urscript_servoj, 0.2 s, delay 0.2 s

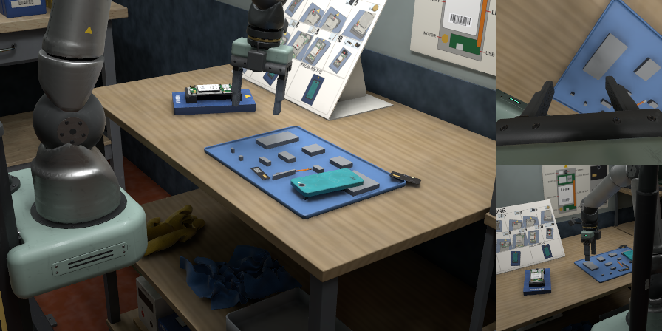R joints 13 9 14 120 0 57 -38, 418 8 86, -9 4 -99, 62 -78 -9, 75. Torso joints 381. Camera -277 -1045 531, 49 77 -42, 84 -54 0
servoj([0.2336, 0.1509, 0.2503, 2.0929, 0.0065, 0.9951, -0.6658])
rq_move(82)
set_torso([0.381])

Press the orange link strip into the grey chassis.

servoj([0.4200, 0.1334, 0.1796, 2.1441, -0.0235, 0.8967, -1.3571])
